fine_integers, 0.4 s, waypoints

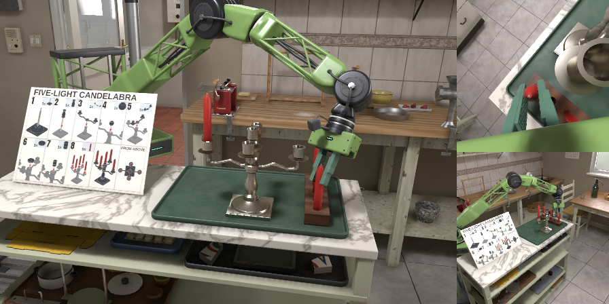R 1049 76 106, 2 -48 -88, -100 -4 0, 19. Base. Camera 1585 -669 511, -71 61 -34, 65 76 1
104903,7622,10639,19785,-19062,5116,1870,0,0,0

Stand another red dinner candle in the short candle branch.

104831,7271,26498,22675,-16705,5233,1380,-8,-3,0
